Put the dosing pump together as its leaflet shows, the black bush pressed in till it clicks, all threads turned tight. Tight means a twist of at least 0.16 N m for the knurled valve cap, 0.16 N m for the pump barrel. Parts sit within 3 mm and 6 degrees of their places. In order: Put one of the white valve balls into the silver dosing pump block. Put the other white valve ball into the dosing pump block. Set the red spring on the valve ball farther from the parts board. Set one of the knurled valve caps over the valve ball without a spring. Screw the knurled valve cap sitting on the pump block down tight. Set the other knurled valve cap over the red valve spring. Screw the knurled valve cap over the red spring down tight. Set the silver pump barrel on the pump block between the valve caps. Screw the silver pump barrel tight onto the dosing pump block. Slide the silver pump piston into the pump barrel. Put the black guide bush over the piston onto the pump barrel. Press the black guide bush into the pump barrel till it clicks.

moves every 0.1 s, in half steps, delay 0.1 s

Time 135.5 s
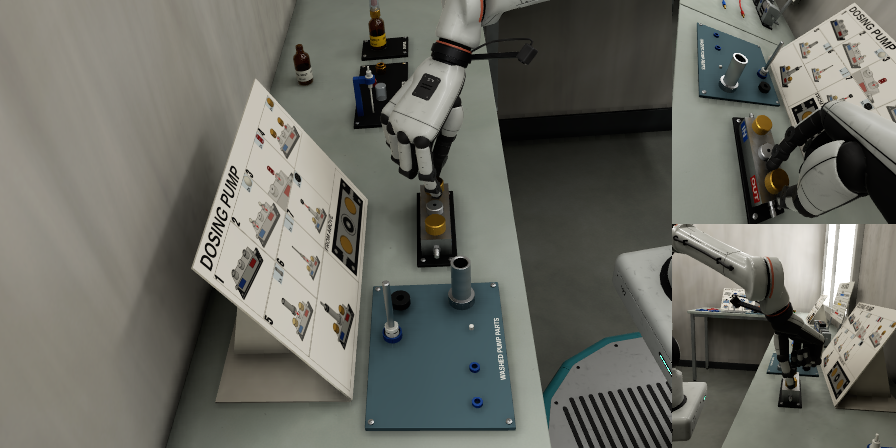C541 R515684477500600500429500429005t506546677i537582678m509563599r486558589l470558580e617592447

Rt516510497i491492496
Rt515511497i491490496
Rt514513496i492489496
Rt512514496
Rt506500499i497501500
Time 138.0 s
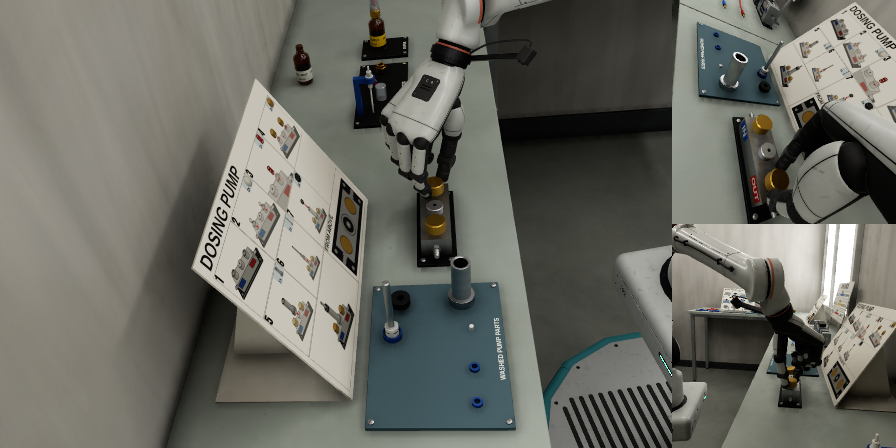C541 R515684477500600500429500429014t522540677i522589678m509563599r486558589l470558580e617592447

Rt502496500i499505500
Rt500496500i500504500
Rt493498500i507502500
Rt484503500i515498500
Rt480508500i519492500
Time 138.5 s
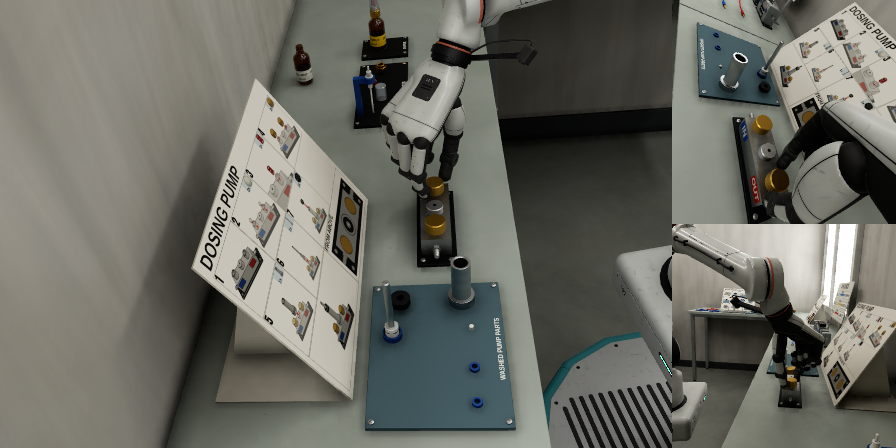C541 R515684477500600500429500429020t519536677i526593679m509563599r486558589l470558580e617592447

Rt484511499i514490499
Rt495511499i506492499
Rt505512499i497490498
Rt510513499i492487497
Rt512508500i494491498
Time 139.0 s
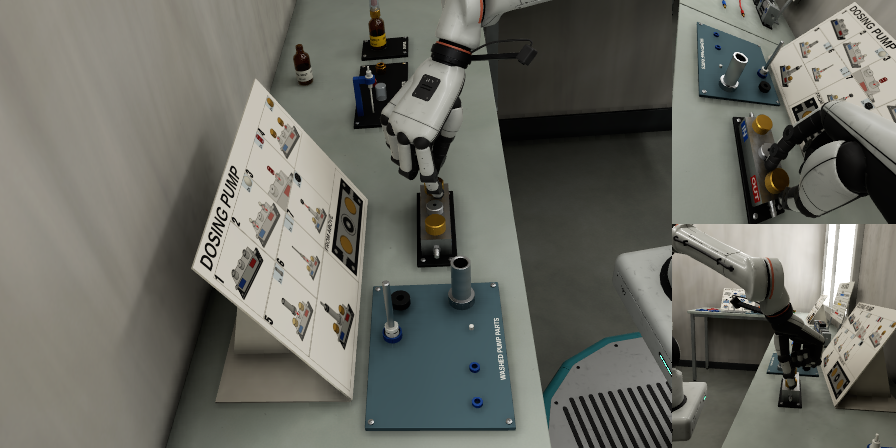C541 R515684477500600500429500430001t502549677i540579678m509563599r486558589l470558580e617592447

Ri494492497
Rt513507499i494493496
Rt514508498i493493496
Rt515509497i492492496
Rt516510497i491491496
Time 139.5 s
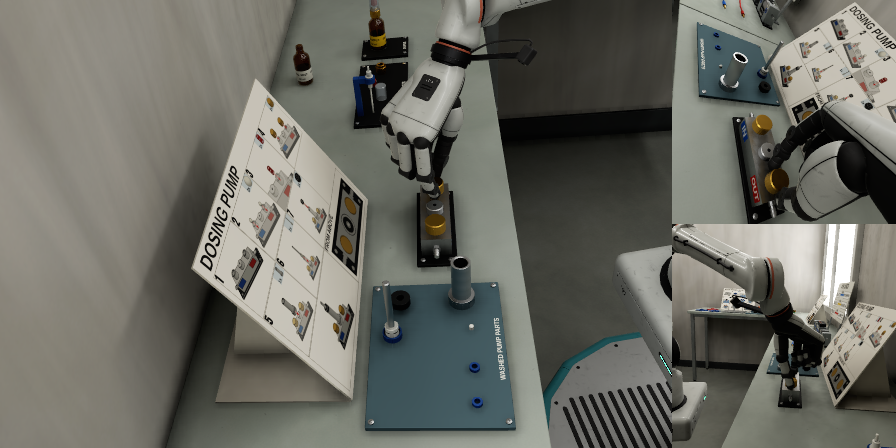C541 R515684477500600500429500429007t507545677i535584678m509563599r486558589l470558580e617592447

Rt515511497i491490496
Rt515513496i493488496
Ri496487496
Rt506500500i497501500
Rt503497500i499504500
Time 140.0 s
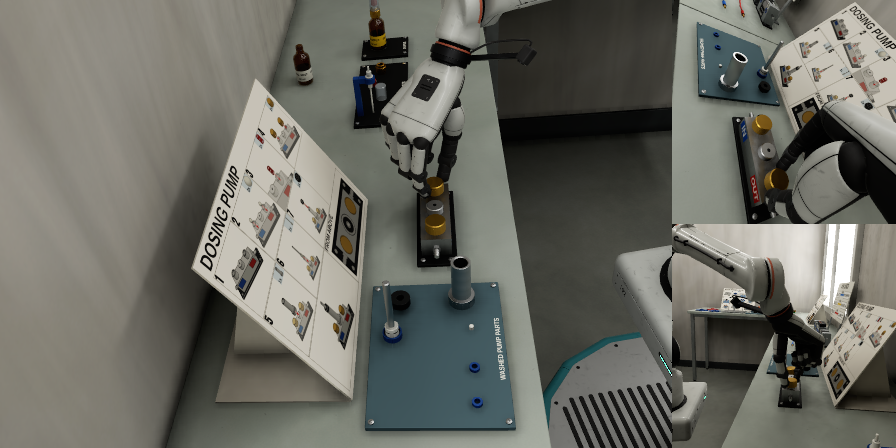C541 R515684477500600500429500429014t522540677i522589679m509563599r486558589l470558580e617592447

Rt501496500i499505500
Rt496497499i503503499
Rt487501499i512499499
Rt480506500i518494500
Rt481510500i517491500
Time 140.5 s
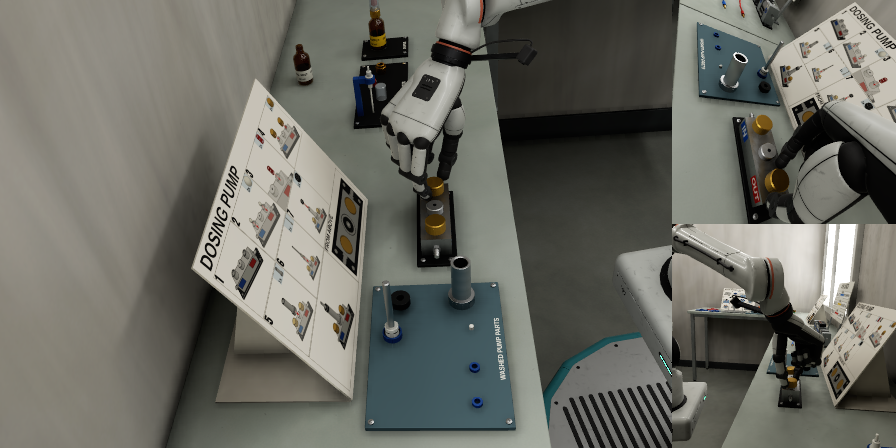C541 R515684477500600500429500429017t510538677i533590678m509563599r486558589l470558580e617592447

Rt490511500i509491500
Rt502512500i500491499
Rt510513499i494488497
Rt511512498i493488496
Rt512508499i494491497
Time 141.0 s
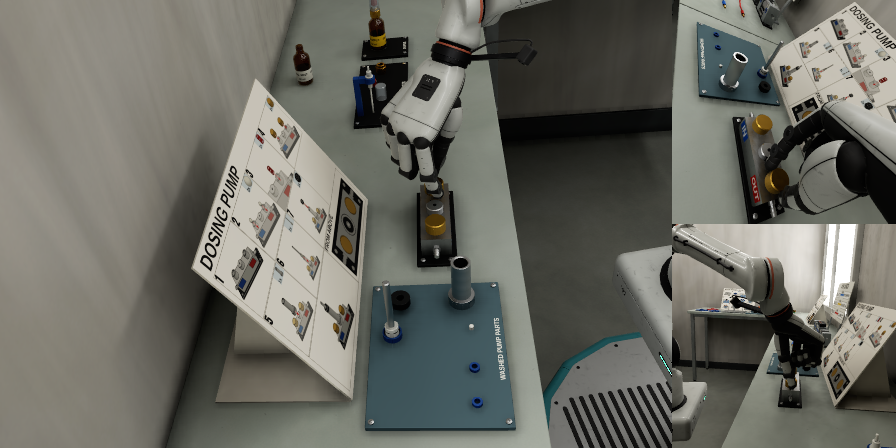C541 R515684477500600500429500430001t502549677i540580678m509563599r486558589l470558580e617592447

Rt513507499i494492497
Rt514507499i493492497
Rt515508498i492492496
R502500500t516509497i491492496
Rt516511496i491491495
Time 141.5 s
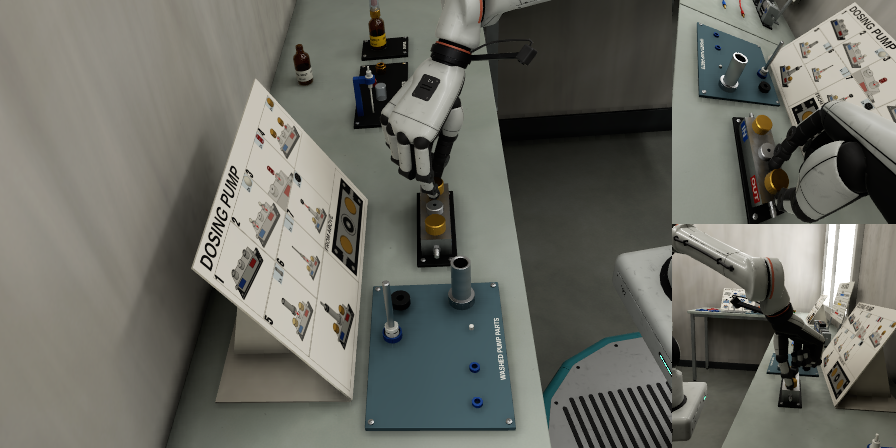C541 R515684477500600500429500429010t510543677i533586679m509563599r486558589l470558580e617592447

Rt515513496i492489496
Rt513514496i495487496
Ri498487496
Rt503498500i498502500
Rt502495500i499505500
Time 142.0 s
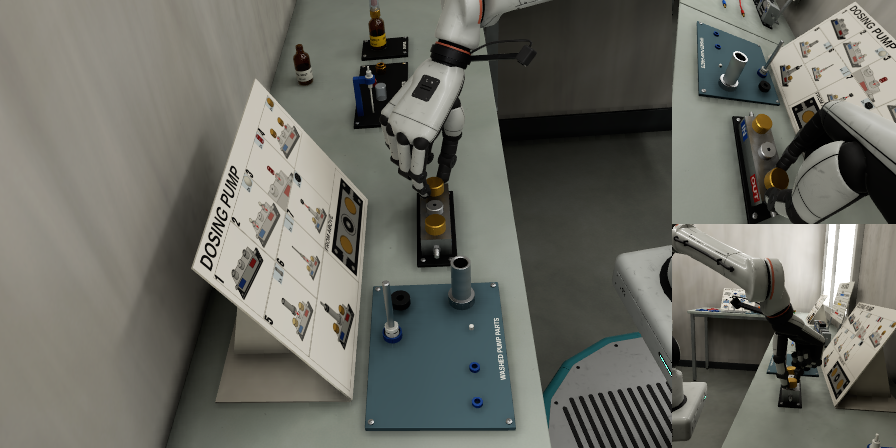C541 R515685478500600500429500429014t522540677i522589678m509563599r486558589l470558580e617592447

Rt499495500i500504500
Rt491498500i508502500
Rt482504500i516496500
Rt480509500i519491500
Rt486511499i512490499
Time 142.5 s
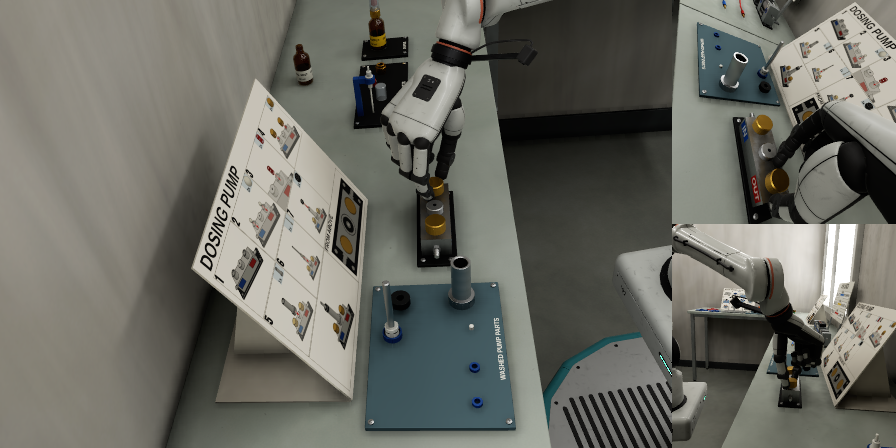C541 R515684477500600500429500430013t506540677i537587678m509563599r486558589l470558580e617592447

Rt498511499i504492499
Rt507513499i496489498
Rt511513499i493487497
Rt512508500i494491498
Ri494492497
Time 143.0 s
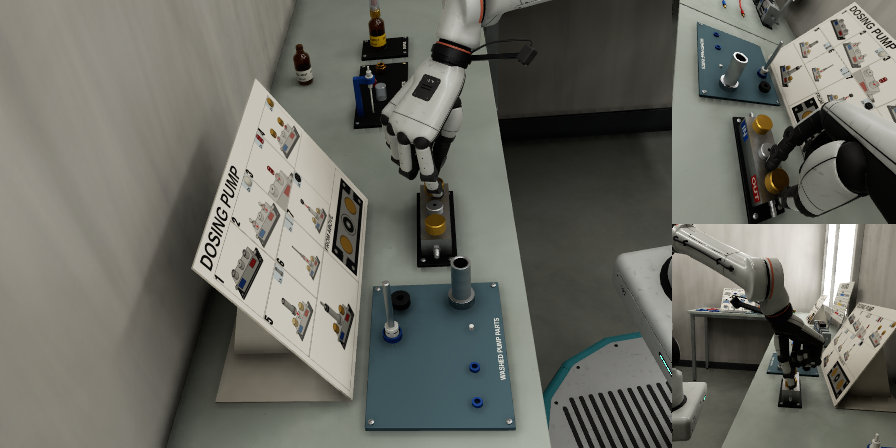C541 R516684477500600500429500430001t503549677i540579678m509563599r486558589l470558580e617592447

Rt513507499i493493496
Rt514508498i492493496
Rt515509497i491492496
Rt516510497i491491496
Rt515512496i492490495
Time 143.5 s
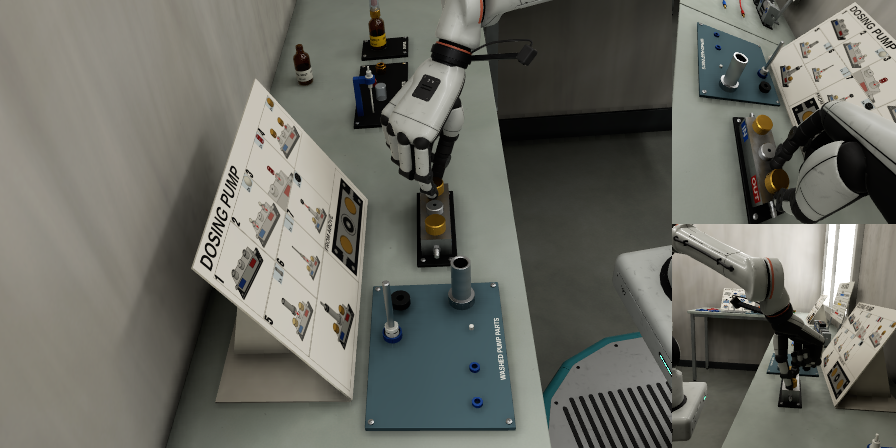C541 R515684477500600500429500429010t511543677i532586679m509563599r486558589l470558580e617592447

Rt514514496i494488496
Rt511515496
Rt505499500i497501500
Rt504496500i498504500
Rt503496500i499505500
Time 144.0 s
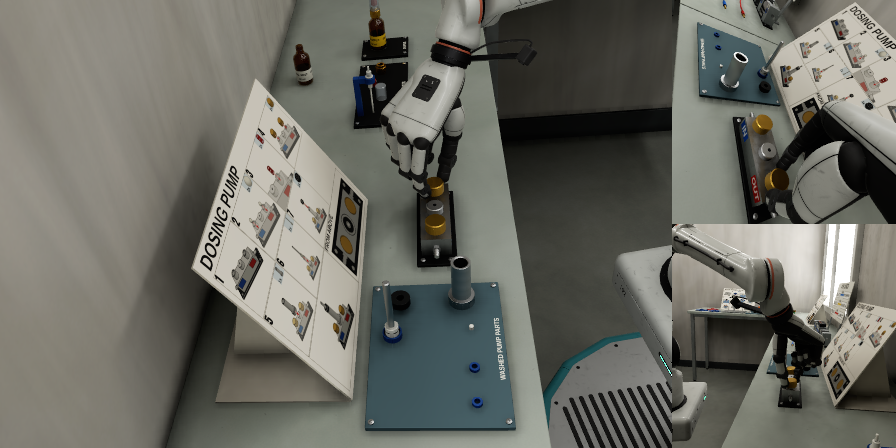C541 R516684477500600500429500429016t523539677i522591679m509563599r486558589l470558580e617592447

Rt495497500i505503500
Rt485501500i513499500
Rt479507500i518493500
Rt482511499i516490499
Rt493511499i508491499
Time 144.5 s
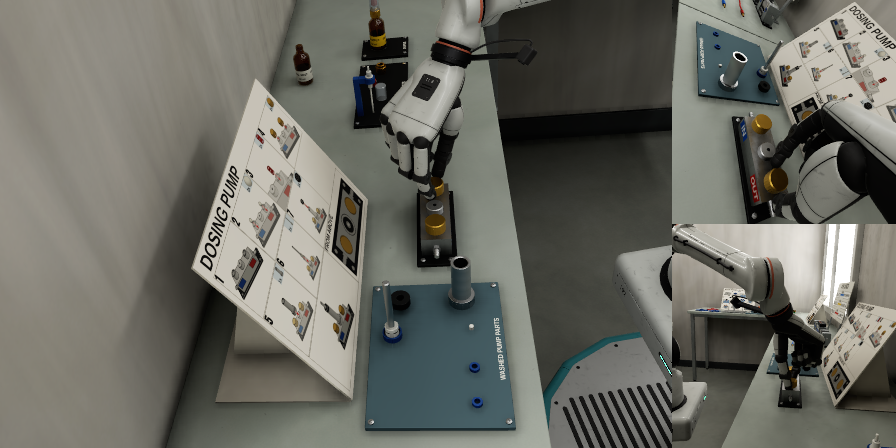C541 R515684477500600500429500430010t502542677i540585678m509563599r486558589l470558580e617592447

Rt504512499i499490498
Rt510513499i493487497
Rt512509500i493491498
Rt512508500
Rt513507499i494493497
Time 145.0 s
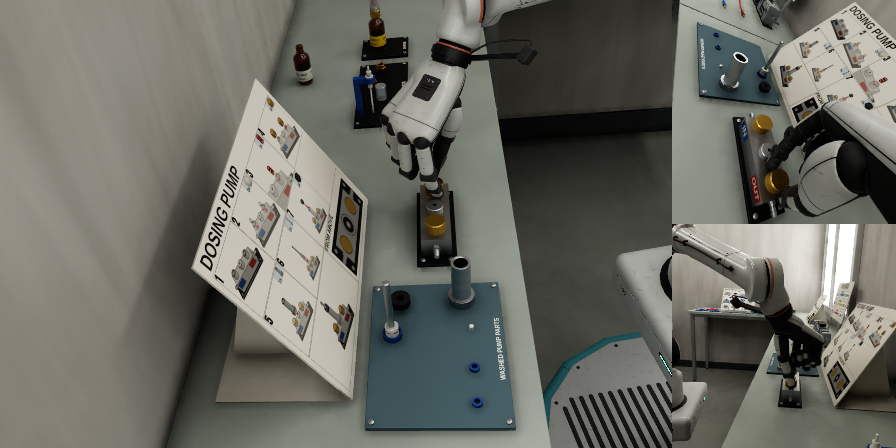C541 R516684477500600500429500429001t503549677i539579678m509563599r486558589l470558580e617592447

Rt515507498i493493496
Rt517507498i492493496
Rt518508498i491493496
R500500502500502500500t518510497i491492496
R496500503t516513496i492491496
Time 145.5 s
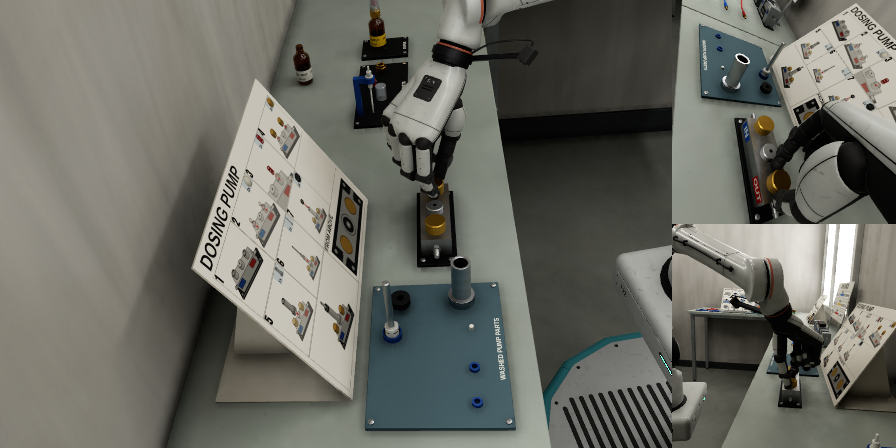C541 R516684477501600499429500429011t514541677i529585678m509563599r486558589l470558580e617592447

Rt513514496i495490497
Rt506514497
Rt502508498i499494498
Rt501499499i498502499
Rt502495500i498506500
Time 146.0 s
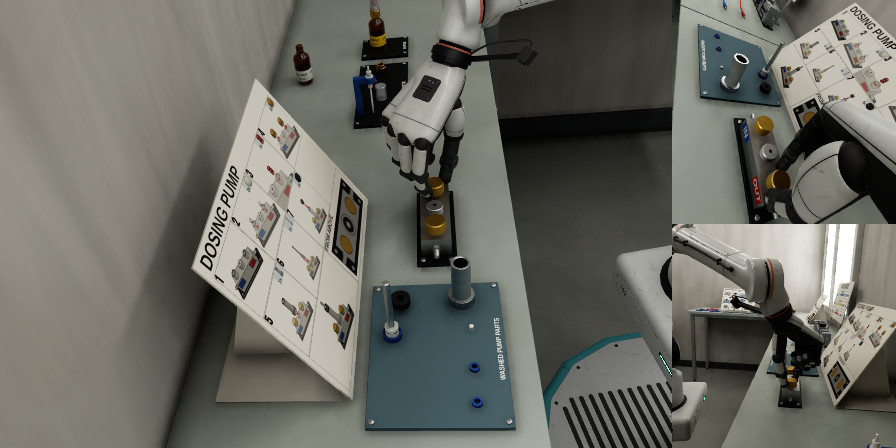C541 R516684477501600500429500429014t522540677i523588678m509563599r486558589l470558580e617592447

Rt501496500
Rt499497500
Rt498499500i500501500
Ri501501500
Rt501500500i500501500m500500501
Rt500501500m500500503r500500503l500499502
Rt499502500i499502500
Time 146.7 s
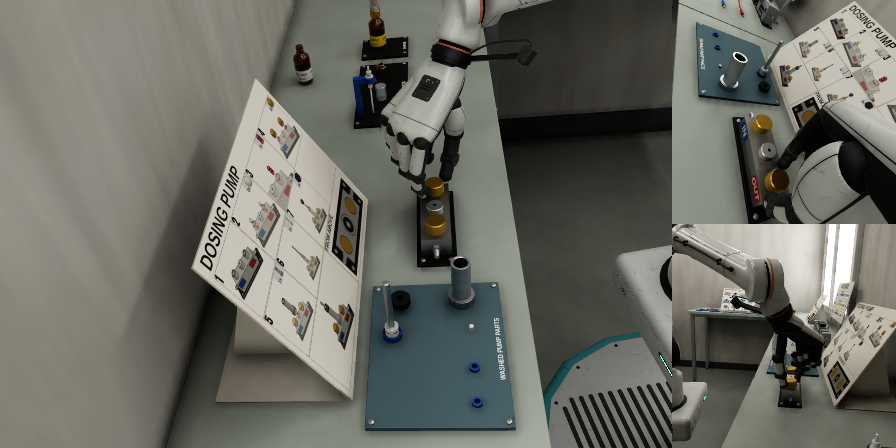C541 R515684477500600500429500430021t523536677i522594678m509563599r486558589l470558580e617592447

Rt499501500i500499500m500499506r500499504l500498504
Rt499505500i500495500
R502498500
Rt500505500i500495500
Rt500502499
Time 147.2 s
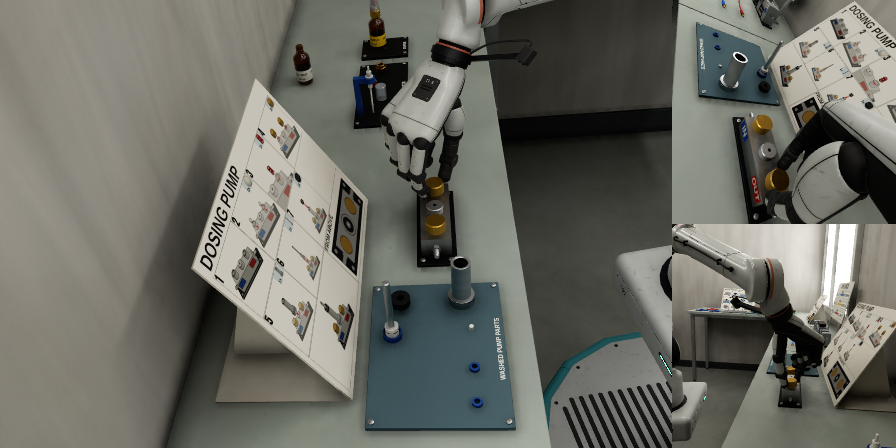C541 R516684477500600500429500430016t521539677i522591678m509562606r486557594l469555584e617592447

Rt501513497i502486496m500500497r500501498l501500498
Rt502525492i504475491m500499495r500500496l501501496
Rt503532489i505469487r500500496
Ri505470488m500500495r500500496l501501496
R500498500500508500500i506469488m500500495r500500496l501501497
R500498500498520500500t503531490r499500496l501501497
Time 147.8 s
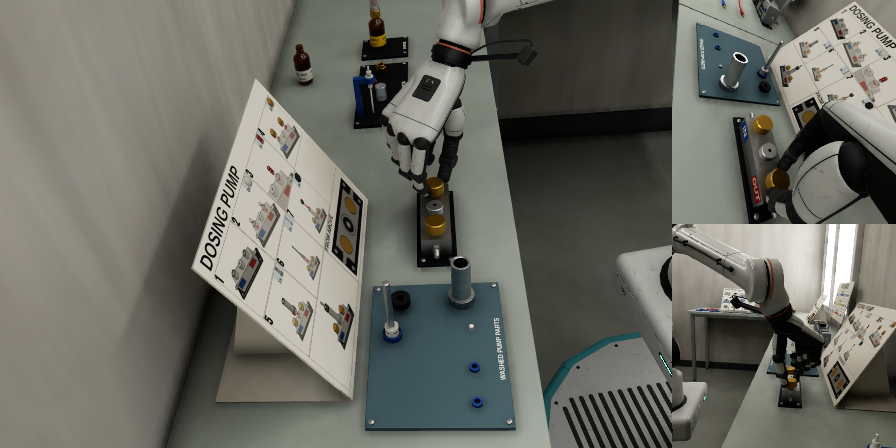C541 R516684477500600500429500430012t522542676i522588678m509561600r486557589l470556580e617592447

R502498500498526502500m500500496r499501496l500501497
R502498500500528502500m500500496r500501496l500501497
R502498498500524500500
R502498500500520500500t506531490m500501496r500501497l500501497
R500498500500520502500
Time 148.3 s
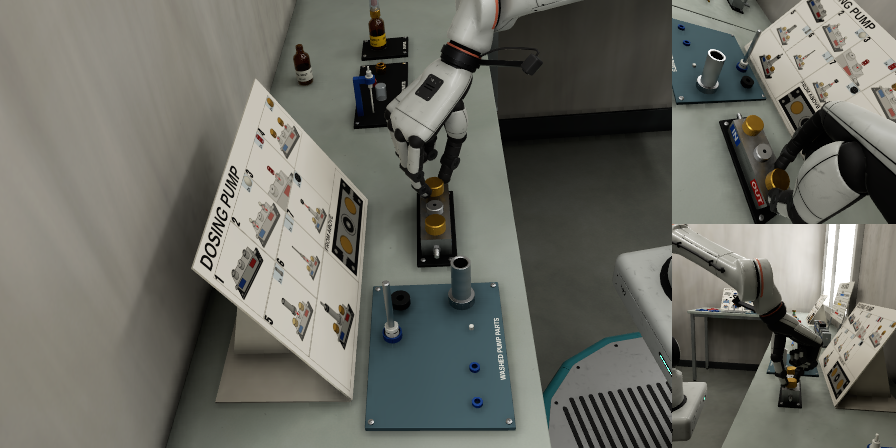C541 R516684477501600499414500448011t518542676i526588678m510561593r486558583l470558575e623591442

R500498500500520502500t510531490m500501497r499502498l500501498
R500498500500518500500i501470488m500502498r499502498
R500498500502518500500t513531490
R500498500502516502500
R502498500500510502500
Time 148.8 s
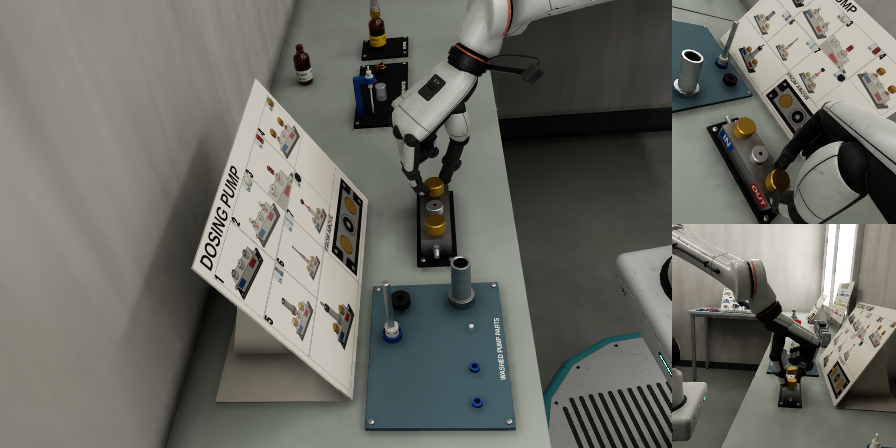C541 R515684477500600499407500464012t516542676i525588678m510564589r486560580l469559572e628591439

R502498500500508500500t515532489r500502499
R500500500500500500500
hold
hold
hold
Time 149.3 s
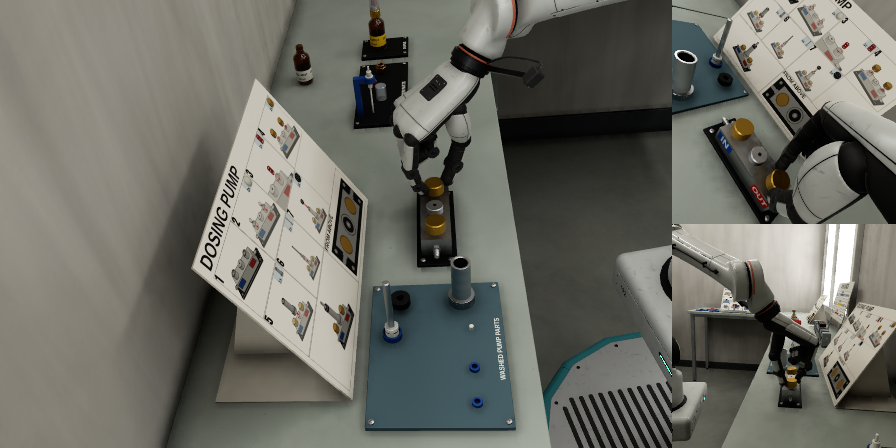C541 R515684477499600499406499465013t520542676i524588678m510564589r486561579l469559572e628591439

hold
R500498500t511529491i502473490
Rt505513497i500488496
Rt500499500i501500500
R500498502i501501500
Rt500499500i500502500
R500496500t500499500i500502500
R502482500t500497500i500503500
R502468498t501491500i499510500m500498507r500497506l501497504
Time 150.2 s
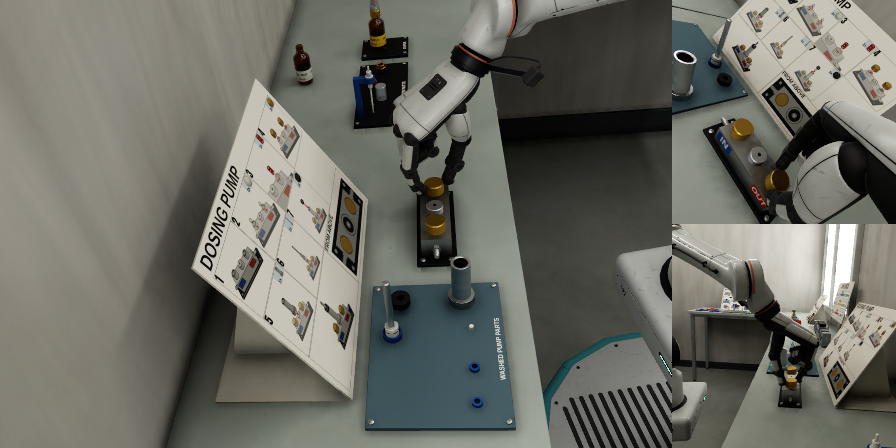C541 R515684477500600499406499465018t519539676i524591678m510564589r486561579l469559572e629591439

R502460487t502490500i498512500m500499508r500498505l501496505
R502460471500498500500m499500508r500497509l500499506
R506460446500496500500m499500508r500499506l500499504
R507460421500496500500i499501500m500499507r500500505
R509464409500496500500m500499506r500500503l501500502
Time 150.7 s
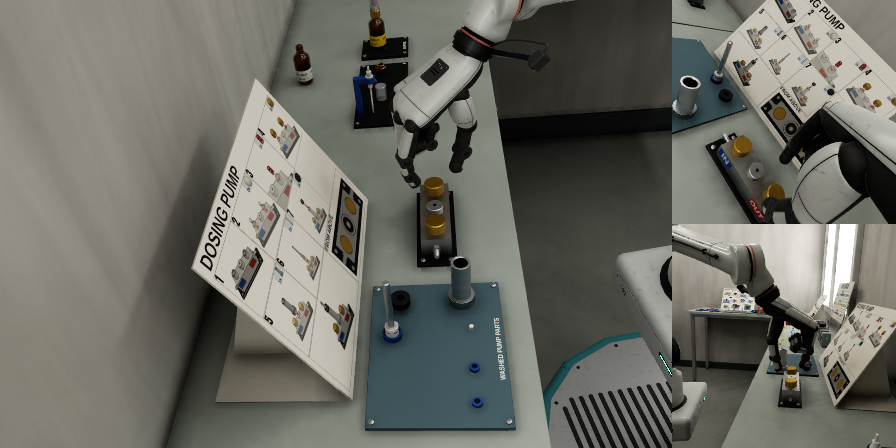C541 R516673469499600500407499464033t521529676i522604678m509562601r486558589l469556580e636592435

R509468402500496500500r500500503l501500502
R510474404500496498500r500500503l501500502
R509478400498496498500r500499502l500500503
R509486398498496500500
R509494400498496500500l500500502
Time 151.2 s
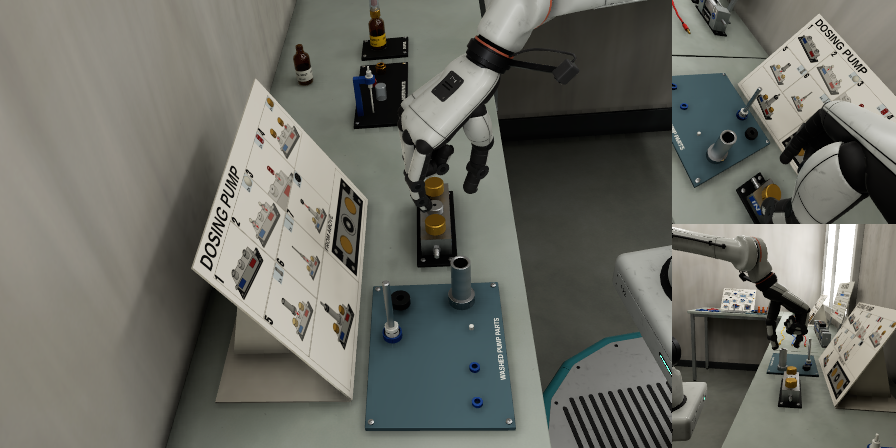C541 R518666445500600501408500461033t521528676i522604678m509562605r486558593l470556583e647594436

R508510415498496500500
R505524432496496501500
R502532461
R501530484
R502520498
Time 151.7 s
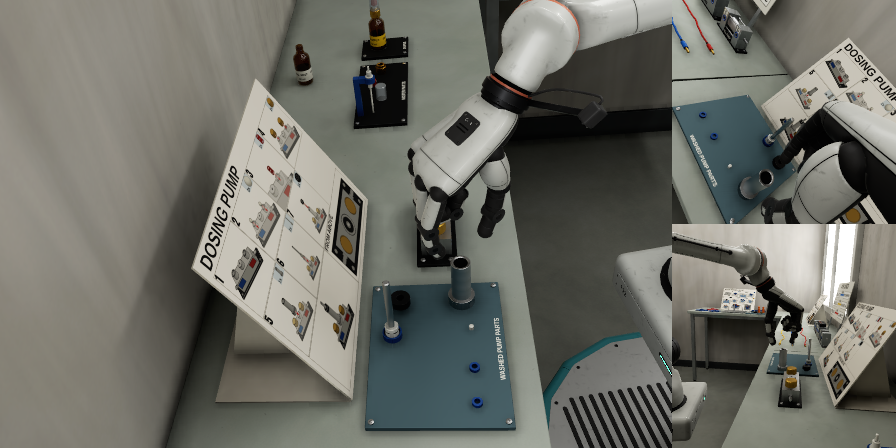C541 R520670424500600501409500459033t521528676i522604678m509562605r486557594l469556584e651595442

hold
hold
hold
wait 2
R498500502
hold
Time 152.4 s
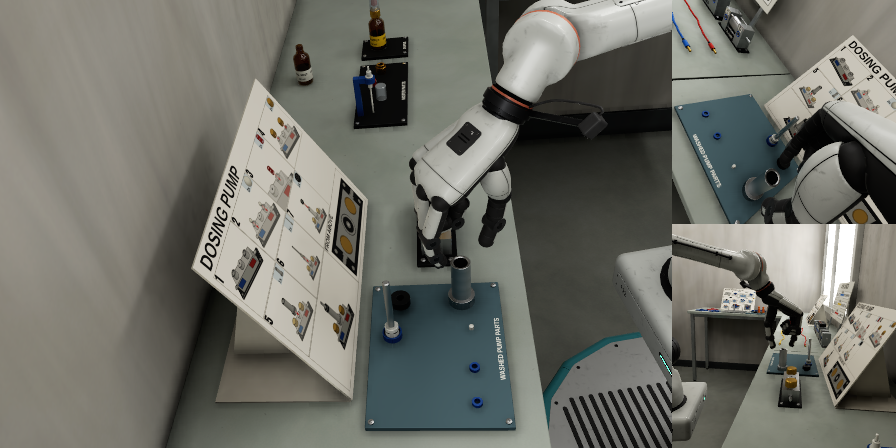C541 R520672424500600500409500459033t521528676i522604678m509562605r486557594l469556584e651595441

R500500502
hold
R500500502
hold
R498506498t500505500i499495500
R496518493
R496528491i500494500
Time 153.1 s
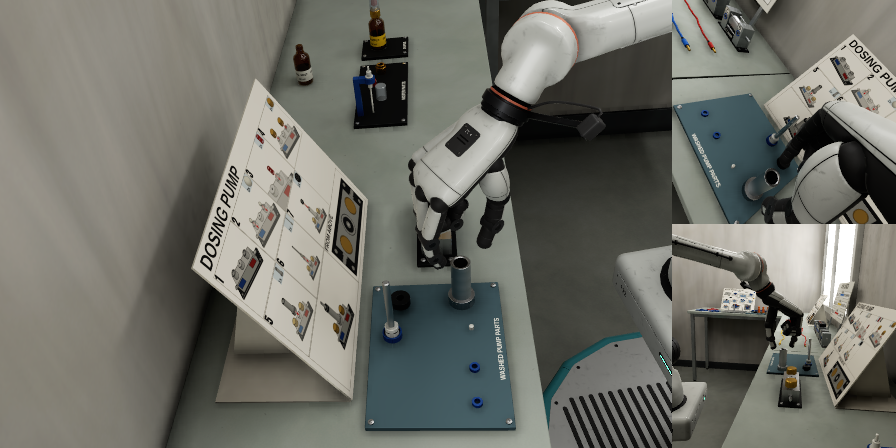C541 R520673424500600500409500459030t521531676i521602678m509562605r486557594l469556584e651595441

R496528493500498500500t500504500i500494500
R497520496i500494500
Rt500503500i500494500
Rt500504500i500494500
Rt500504500i500493500
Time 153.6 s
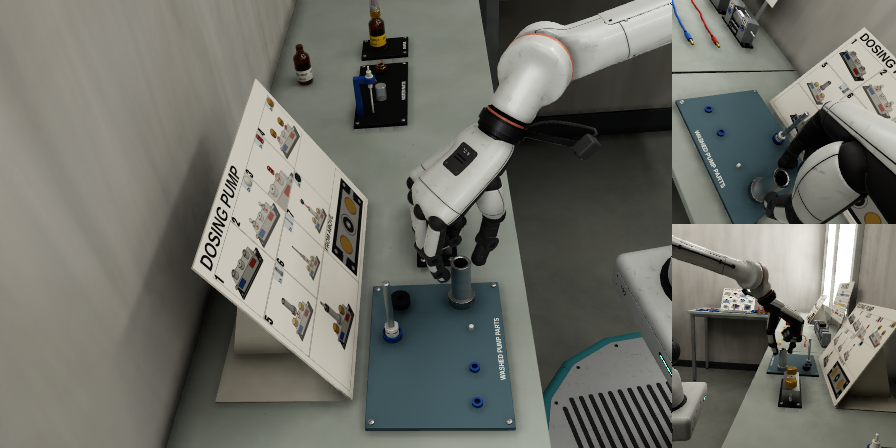C541 R519679422500600500409500458020t521536676i522594678m509562605r486557594l469556584e649595442

Rt500504500i500493500
Rt500504500i501493499
Rt500504500i500498499
Rt499500500i500498499
Rt500506498i501491498m500500499r500500499l501500499
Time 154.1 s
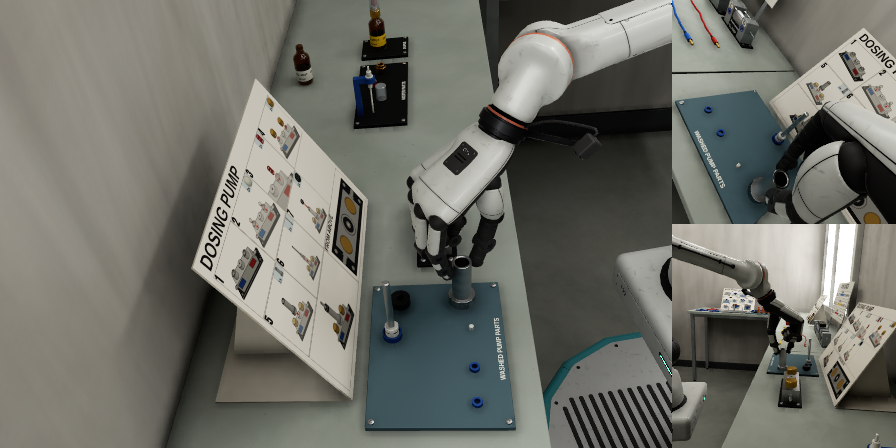C541 R519679422500600500409500458012t522541677i522587678m509562605r486557594l469556584e649595442

Rt501513497i502484496m500499495r500500496l501501496
Rt502519495i503480494
Ri503482494m500500495r500500496l501501496
Rt502520495i503481494m500500495r500500496l501501497
Rr500500496l501501497
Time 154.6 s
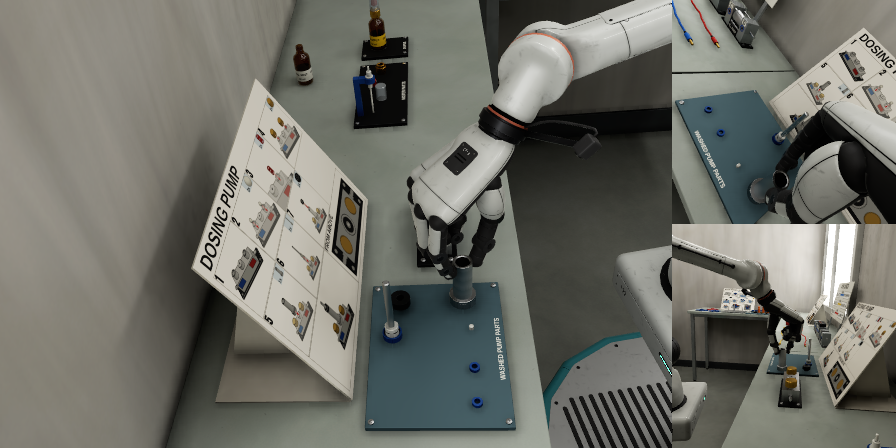C541 R519679422500600500409500458010t521541676i522584678m509562600r486557589l470557580e649595442

Rm500500496r500501496l500501497
R500488502m500500496r500501496l500500497
R501468506500496500500m500500496r499501496l500501497
R499446525500490500500m500500496r499501496l500501497
R494432552502484500500m500501496l500501497
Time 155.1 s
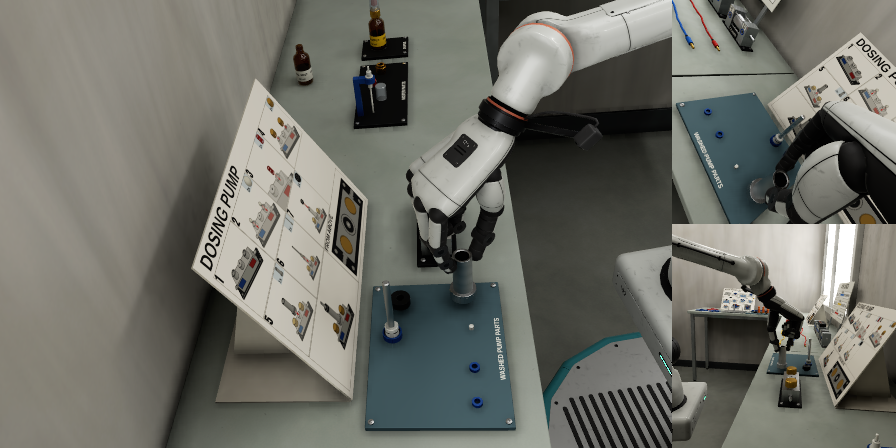C541 R519675423500600500410500456010t522542677i522584679m509562593r486558582l470558575e649595442

R489430580502482500500r500502498l500501498
R488440594500480498500m500502498
R488456604500478498500
R485470609502478498500r499502499
R486486607502480498500
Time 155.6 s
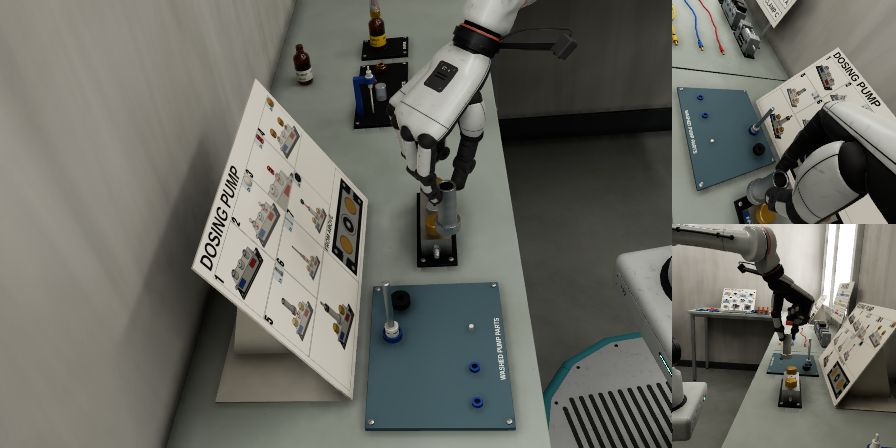C541 R516660446499600500420499440011t522542677i522584679m509564589r486560580l469560572e640593437

R487508598502482498500
R490524573502484498500
R496532542502490498500
R499526515502494500500
hold
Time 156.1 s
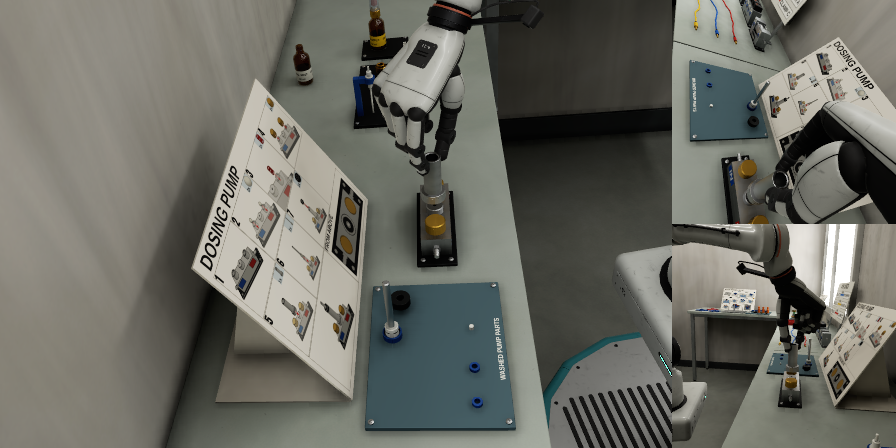C541 R514664465500600500429500429011t522542677i522584679m509564589r485561579l469560572e624591442

hold
R502498500
hold
hold
hold
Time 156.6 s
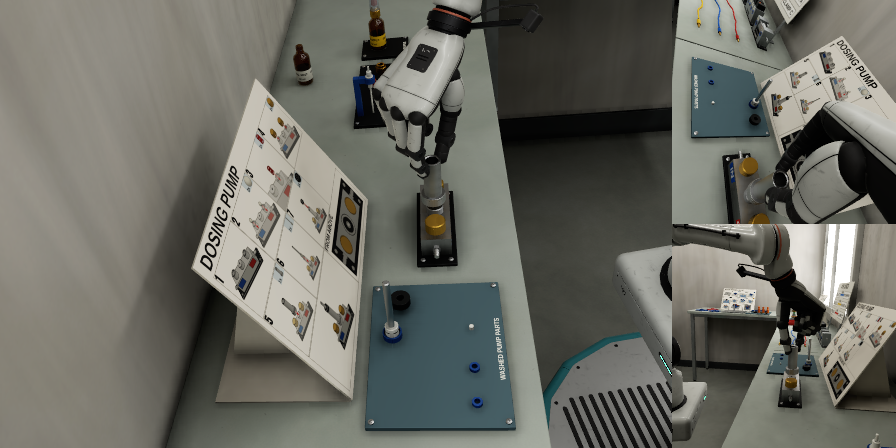C541 R514665465500600500429500429011t522542677i522584679m509564589r485561579l469560572e624591442

R502498500
hold
hold
hold
R502500500
R502502500
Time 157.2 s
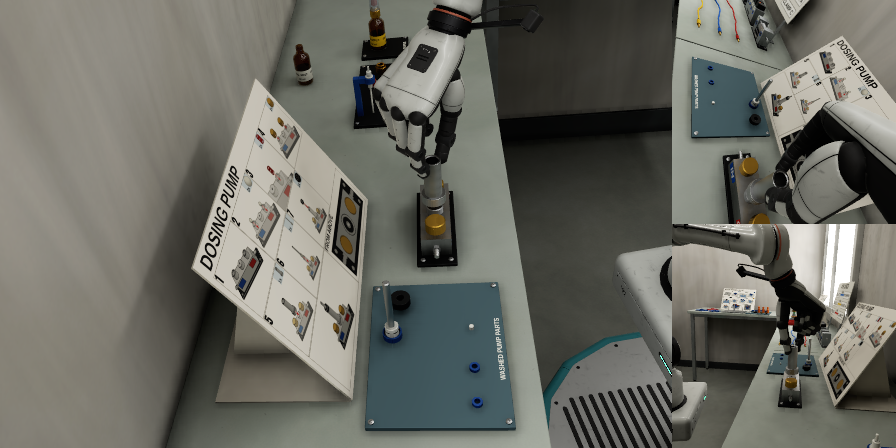C541 R514665465500600500429500429011t522542677i522584679m509564589r485561579l469560572e624591442

R502506500
R502508500
R502508500
R502508500
R502508500
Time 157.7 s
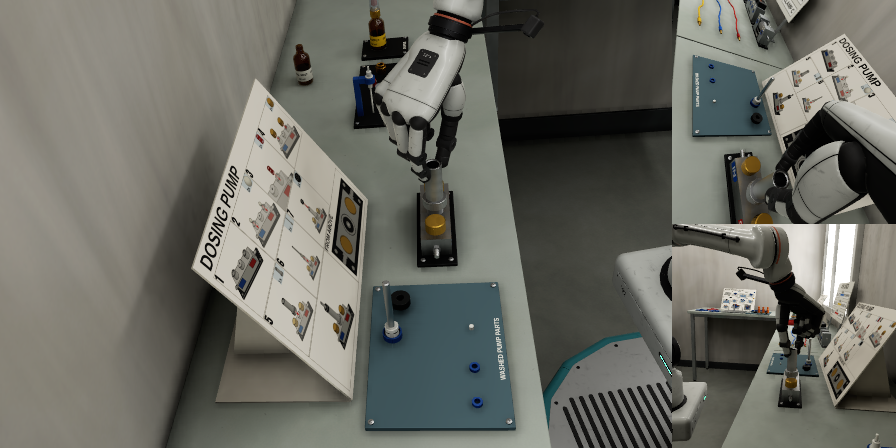C541 R514667465500600500429500429011t522542677i522584679m509564589r485561579l469560572e624591442

R502508500
R500508500
R500508500
R502504500
R502498500
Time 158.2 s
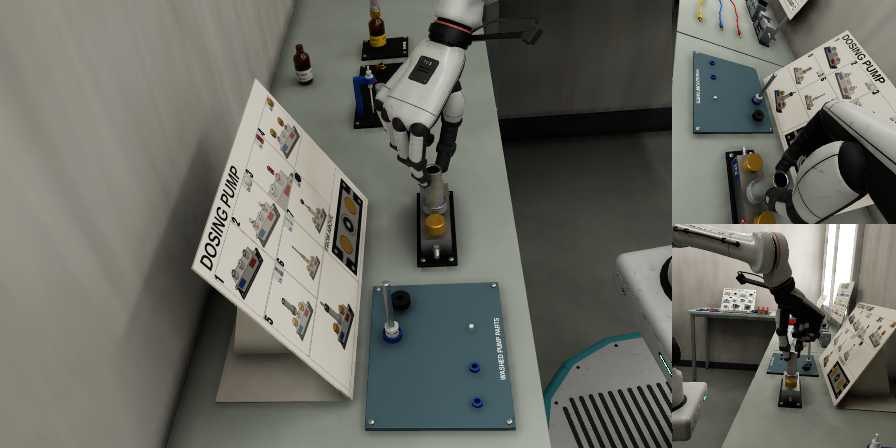C541 R514670465500600501429500429011t521542677i522584679m509564589r485561579l469560572e624591442

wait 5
Rt501513497i502487496m500500501r500500501l500500501
R502498498t500500499i500500499m500500503r500499502l500499502
Rt500495500i501505500m500499504r500499503l501499503
Rt494497500i505504500m500499504r500499503l501499503
Rt488501500i512500500m500500503r500500503
